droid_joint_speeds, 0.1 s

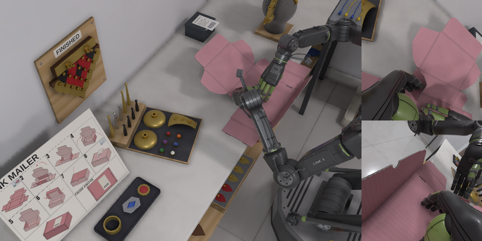R joints 63 36 -70 100 86 -63 -37, 446 -42 16, 9 1 -100, -3 100 1, 87, tips 14 -4 125, 21 99 126, 4 99 125, -12 99 122, -28 97 106. L joints 33 24 -16 107 61 -88 90, 499 78 108, -10 -92 -37, -73 -19 66, 62, tips 15 -14 126, 20 -89 126, 4 -95 125, -12 -96 122, -27 -94 107. Torso joints 326. Base. Camera 147 1163 1262, 34 -54 -77, -85 -53 0

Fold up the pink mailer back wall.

[0.00, 0.00, 0.00, 0.00, 0.00, 0.00, 0.00, 0.30, 0.001, -0.031, -0.012, 0.004, 0.014, -0.002, 0.000, 0.000, 0.000, 0.000, 0.000, 0.000, 0.000, 0.000, 0.000, -0.22, 0.25, 0.22, 0.18, 0.32, 0.42, -1.16, 0.13, 0.000, 0.000, 0.000, 0.000, -0.015, -0.013, 0.000, 0.000, 0.000, 0.000, 0.000, 0.000, 0.000, 0.000, 0.000, 0.000, 0.000, 0.000, 0.00]
